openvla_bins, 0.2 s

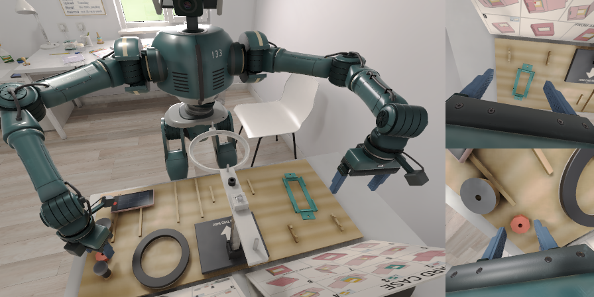R -344 285 587, -2 74 67, 97 18 -17, 53. L 341 100 547, -1 74 68, -100 5 -8, 96. Base. Camera 659, 1 -74 -67

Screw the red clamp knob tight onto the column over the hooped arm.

128 138 137 128 126 126 123 128 128 128 128 128 128 223 128 128 128
